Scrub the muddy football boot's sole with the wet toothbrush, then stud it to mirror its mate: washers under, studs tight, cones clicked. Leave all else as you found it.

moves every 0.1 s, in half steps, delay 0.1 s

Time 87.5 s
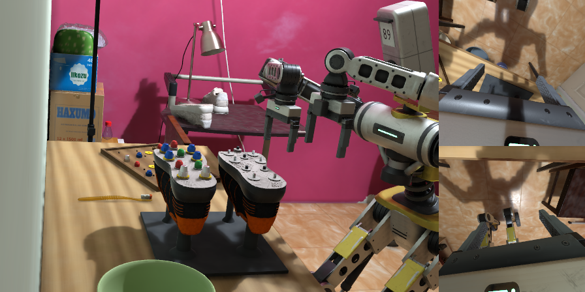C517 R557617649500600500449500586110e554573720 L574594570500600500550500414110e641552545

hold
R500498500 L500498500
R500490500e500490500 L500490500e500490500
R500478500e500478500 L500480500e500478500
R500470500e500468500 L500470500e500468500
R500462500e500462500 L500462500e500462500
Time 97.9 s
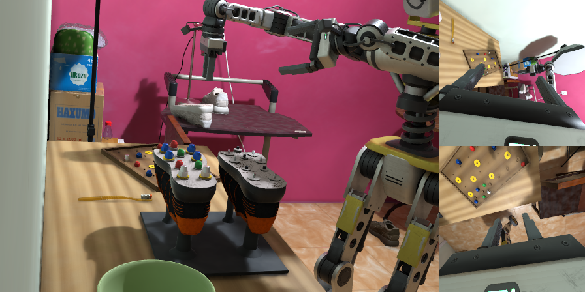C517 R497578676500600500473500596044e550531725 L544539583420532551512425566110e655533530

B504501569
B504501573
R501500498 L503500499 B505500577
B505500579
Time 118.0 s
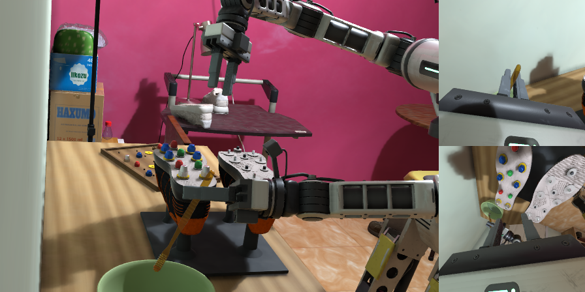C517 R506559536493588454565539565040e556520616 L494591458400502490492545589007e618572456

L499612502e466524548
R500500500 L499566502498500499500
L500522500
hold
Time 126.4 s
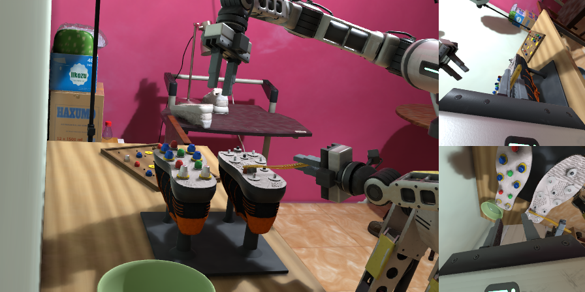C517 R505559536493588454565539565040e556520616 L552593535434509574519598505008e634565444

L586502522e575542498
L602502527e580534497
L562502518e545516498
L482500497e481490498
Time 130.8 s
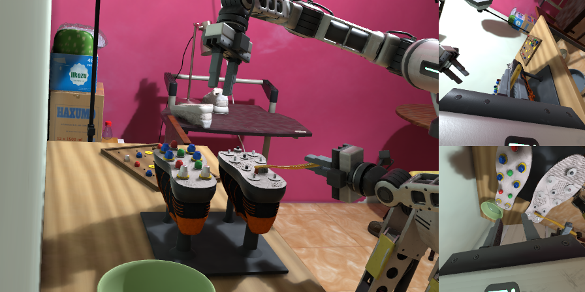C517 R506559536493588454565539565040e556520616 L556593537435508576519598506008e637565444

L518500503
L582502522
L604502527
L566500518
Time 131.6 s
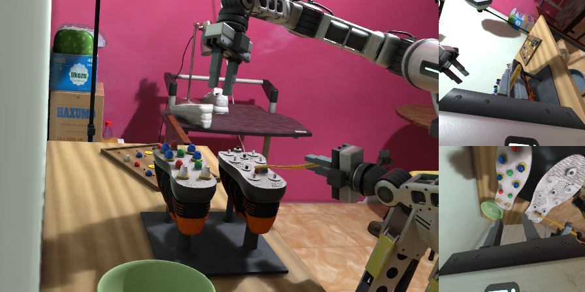C517 R506559536493588454565539565040e556520616 L556593537435508576519598506008e637566444

L518500503
L578500521
L598502525
L579502523
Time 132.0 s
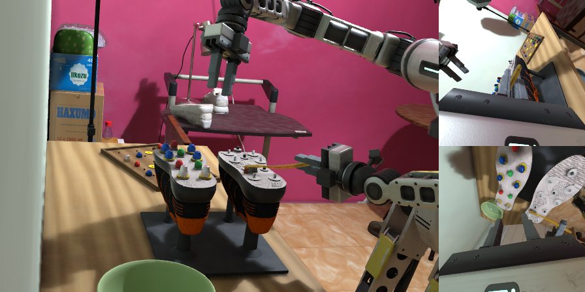C517 R505559536493588454565539565040e556520616 L556593536435509576520598505008e637566444

L542502514
Le505498498
hold
hold
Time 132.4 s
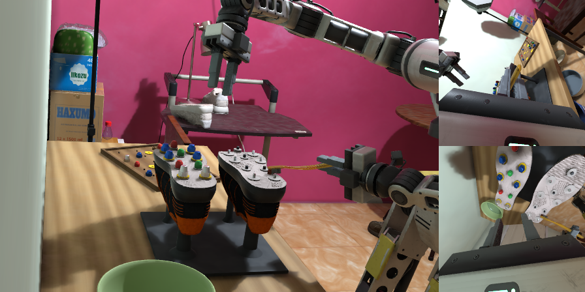C517 R506559536493588454565539565040e556520616 L566593539435508575519598506008e647571444

hold
L502484501
L501468503e507498499
L500460504e489478491
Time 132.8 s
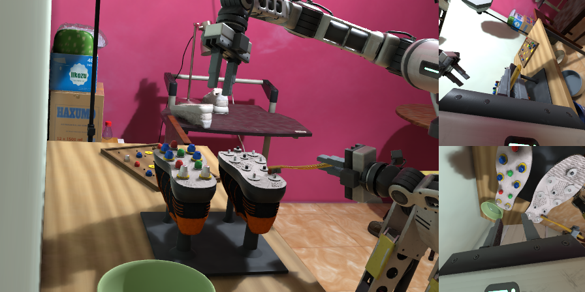C517 R505559536493588454565539565040e556521616 L566592539435509576520598506008e648571444

L496472524e451466492
L489490545e424474504
L488498558e419488517
L486500568500502500500e413496530
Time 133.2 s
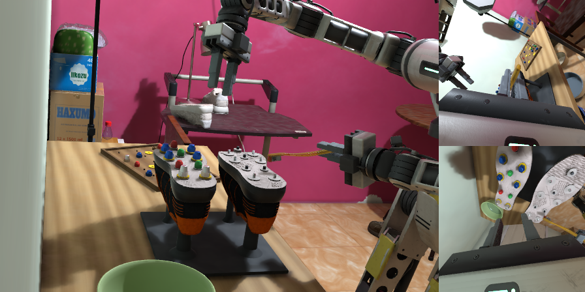C517 R505559536493588454565539565040e556521616 L565586545435509576520598506007e638566443

L484498587
L485508581e406502551
L492526543e453508532
L499534508
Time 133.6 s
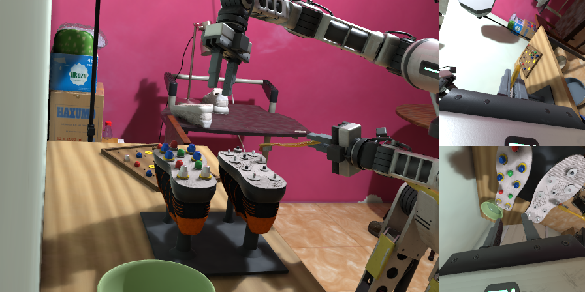C517 R505559536493588454565539565040e556521616 L562587562436509576520598506007e618566452

L503530499
L491518496
L469508491
hold
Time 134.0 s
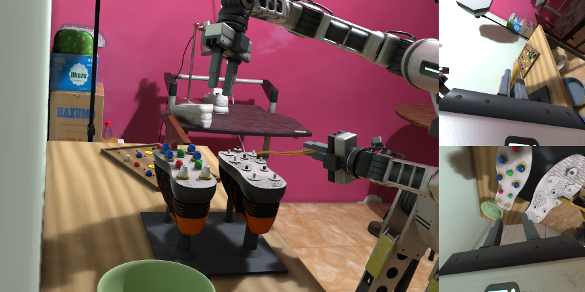C517 R506559536493588454565539565040e556520616 L561592563436508576519598506007e618570454

L517502505
L529502508
L491502496
L473502493
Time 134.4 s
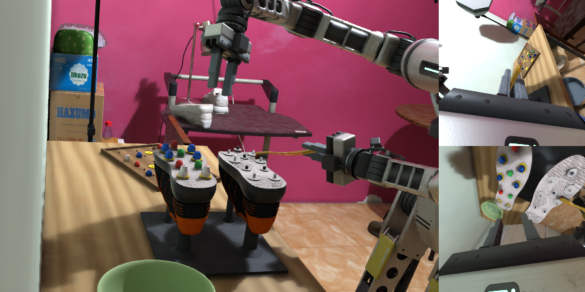C517 R506559536493588454565539565040e556520616 L561592563436508576519598506008e618570454

L510502502
L525502507
L490502498
L475502493
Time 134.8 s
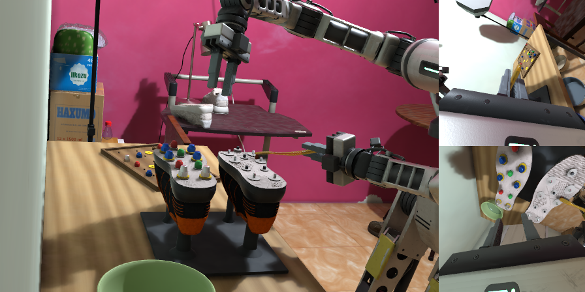C517 R505559536493588454565539565040e556520616 L561593563436508576519598506008e619570454

L510502502
L525502507
L490500498
L475500493
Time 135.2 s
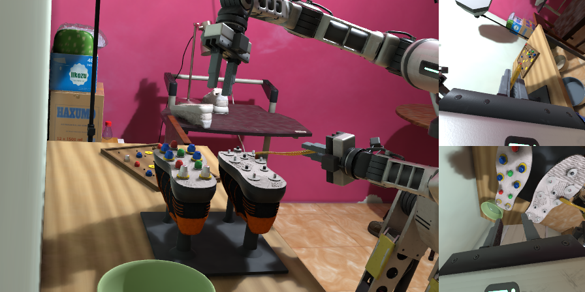C517 R505559536493588454565539565040e556520616 L561593563436508576519598506008e618570454

L510502502
L525502507
L491502496
L475502493
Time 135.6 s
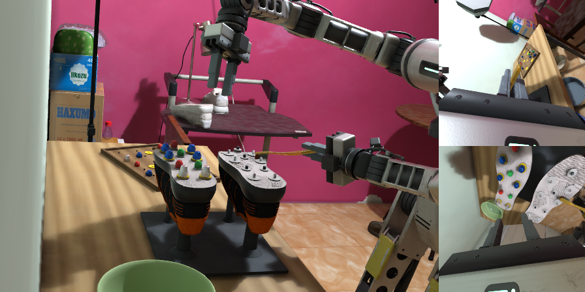C517 R505559536493588454565539565040e556520616 L561593563436508576519598506008e618570454

L510502502
L525502507
L490502498
L475502493
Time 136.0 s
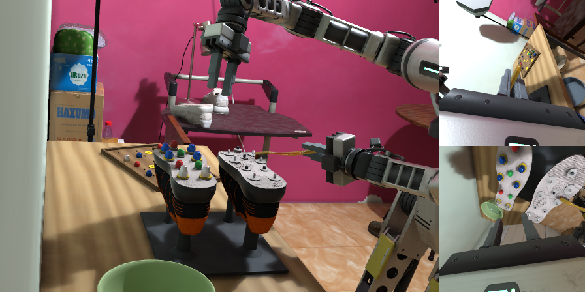C517 R505559536493588454565539565040e556520616 L561593563436508576519598506008e619570454

L510502502
L525502507
L490500498
L476500494
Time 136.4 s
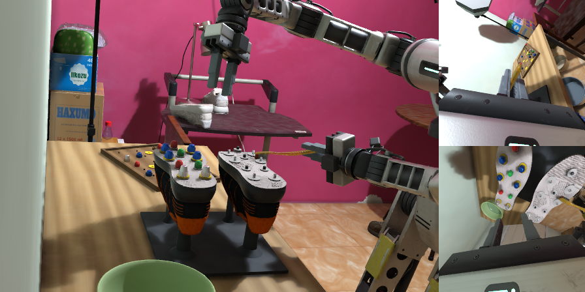C517 R505559536493588454565539565040e556520616 L561593563436508576519598506008e618570454

L510502502
L525502507
L491502496
L476502494
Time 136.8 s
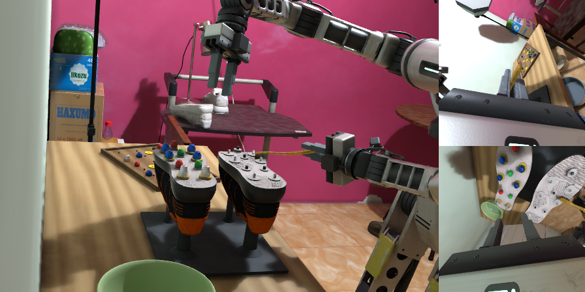C517 R505559536493588454565539565040e556520616 L561593563436508576519598506008e618570454

L510502502
L525500507
L490500498
L473502493
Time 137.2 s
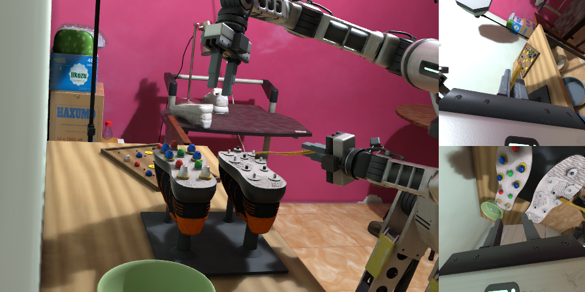C517 R505559536493588454565539565040e556520616 L561593563436508576519598506008e619570454

L506502501
L534502508
hold
L507502503
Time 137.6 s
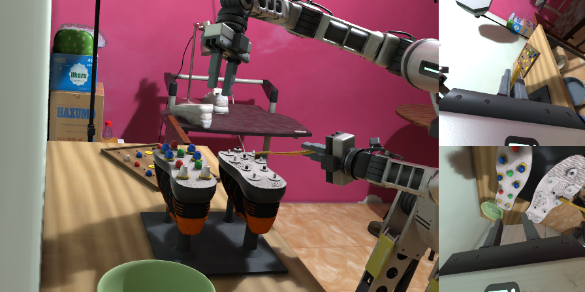C517 R505559536493588454565539565040e556520616 L561593563436508576519598506008e619570454

hold
hold
L476500494
L461500490
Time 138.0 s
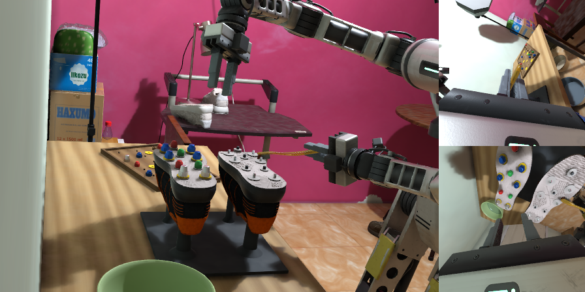C517 R505559536493588454565539565040e556520616 L562593563436508576519598506008e619570454

L493502497
L532502507
L510502502
L471502492
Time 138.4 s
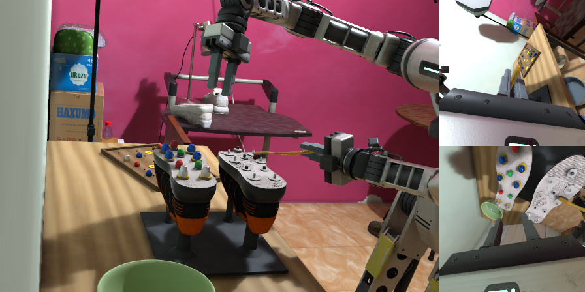C517 R505559536493588454565539565040e556520616 L561593563436508576519598506008e619570454

L490502498
L529502508
L510500502
L473500493
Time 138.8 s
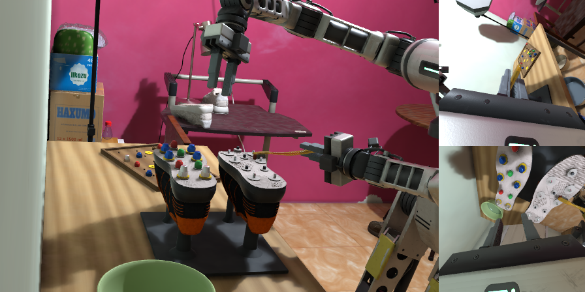C517 R505559536493588454565539565040e556520616 L561593563436508576519598506008e619570454

L490502498
L529502508e499496497
L510502502
L471500492
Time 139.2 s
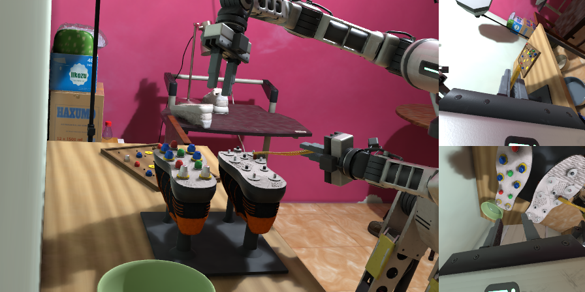C517 R505559536493588454565539565040e556520616 L561593563436508576519598506008e618570454

L491502496
L534498508
L539476510
L508456501
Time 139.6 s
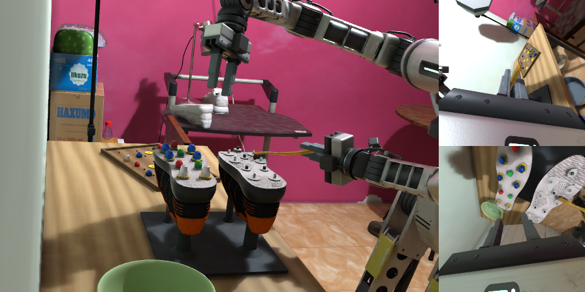C517 R505559536493588454565539565040e556520616 L561592563436508576519598506008e618569454

L461464479
L432488462
L450514470
L483532488
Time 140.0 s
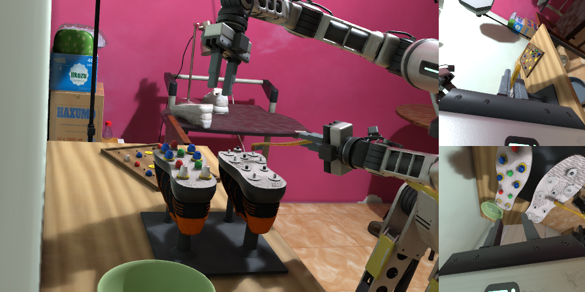C517 R505559536493588454565539565040e556520616 L555586559436509576520598506007e617564452

L498532499
L497524501
L488512497
L485506495
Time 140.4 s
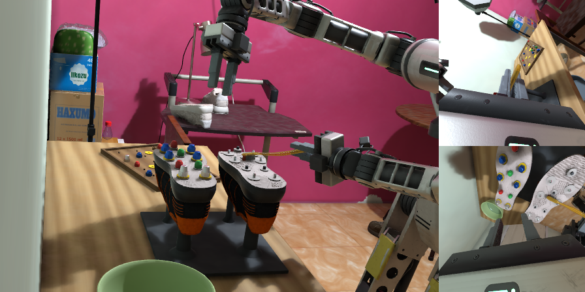C517 R506559536493588454565539565040e556520616 L553592557436508576519598506007e620570453

L504504502
L524504506
L506502501
L481502494
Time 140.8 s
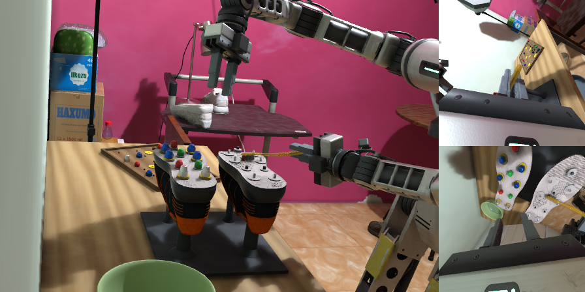C517 R505559536493588454565539565040e556520616 L554593557436508576519598506008e621570453

L494502498
L519502506
L506502502
L481502494
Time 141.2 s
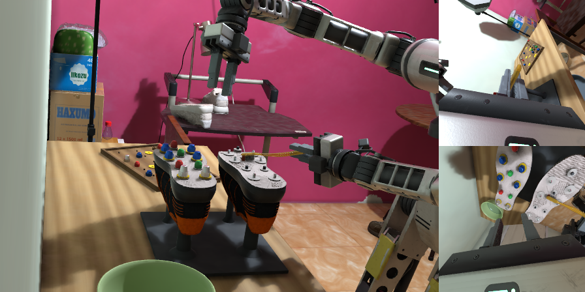C517 R505559536493588454565539565040e556520616 L553592557436508576519598506008e621570453

L494502498
L520502504
L506502502
L480502496
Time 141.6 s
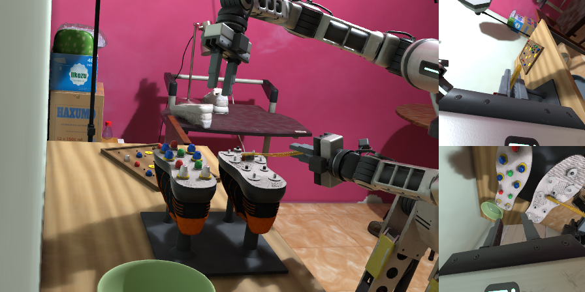C517 R505559536493588454565539565040e556520616 L554593557436508576519598506008e621570453

L494502498
L520502504
L506502501
L481502494
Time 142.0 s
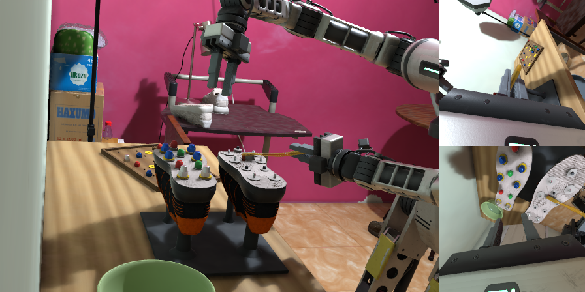C517 R505559536493588454565539565040e556520616 L554593557436508576519598506008e621570453

L492502499
L517502505
L506502501
L481502494
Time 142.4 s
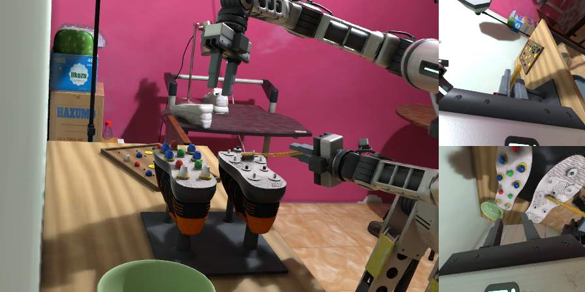C517 R505559536493588454565539565040e556520616 L553593557436508576519598506008e621570453

L490502498
L515502505
L520502504
L510502502
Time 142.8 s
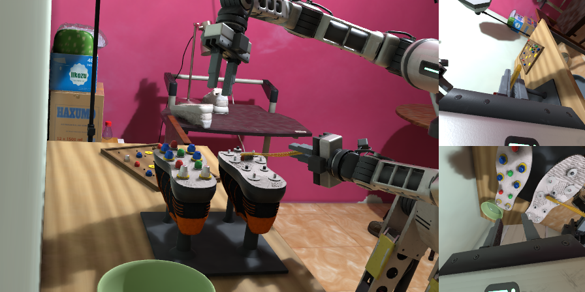C517 R505559536493588454565539565040e556520616 L553593557436508576519598506008e621570453

L502502501
hold
L498502499
L484502497
